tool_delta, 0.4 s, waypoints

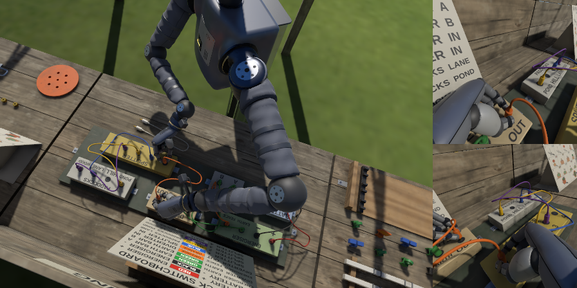R -124 994 393, 11 73 -68, -98 -2 -17, 3, tips 16 34 124, 16 59 125, 7 45 62, -10 43 56, -22 42 50. L -130 994 236, -42 76 50, 76 0 65, 2, tips 16 -35 125, 15 -60 126, 7 -45 63, -10 -43 56, -22 -42 51. Base. Camera 1081, 8 90 43, 100 -9 0

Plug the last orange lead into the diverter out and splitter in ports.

R493499507500499500497t501516495i502486495m500499501r500500500l501499501 L495501506500500500498t501482493i503518493r500501500l500500500 B500500501
